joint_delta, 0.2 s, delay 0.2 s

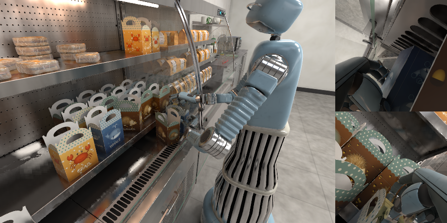R joints 20 29 -52 119 -40 -71 65, 513 -53 897, 47 -9 -88, 88 4 47, 30, tips 16 66 127, 26 112 128, 6 112 127, -10 65 57, -22 63 51. L joints 26 38 -66 89 11 22 -91, 452 -62 818, 89 -38 27, 28 90 33, 99, tips 16 -30 127, 25 -147 127, 7 -144 128, -10 -64 60, -21 -62 53. Torso joints 413. Camera 112 883 1354, 39 -81 -44, -90 -44 0

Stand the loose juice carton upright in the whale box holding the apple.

R477477479417433538576485t500506499i500496499m501496499r500500500l500500500 L500500499499499500499485t500497500i500504501m500499500r500500500l501501500
